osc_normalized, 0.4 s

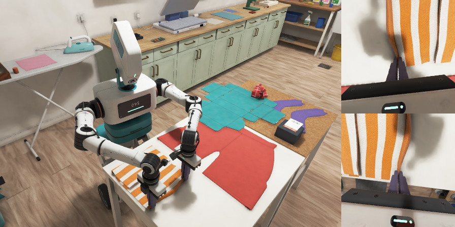R 597 -189 165, 1 0 -100, 99 13 1, 4. L 568 22 164, 0 -1 -100, -99 -14 0, 5. Base. Camera 1115 -512 1099, -64 50 -59, 60 80 3

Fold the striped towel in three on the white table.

[-0.042, -0.007, 0.106, 0.000, 0.000, 0.000, 0.95, -0.040, -0.006, 0.109, 0.000, 0.000, 0.000, 0.95, 0.000, 0.000, 0.000]
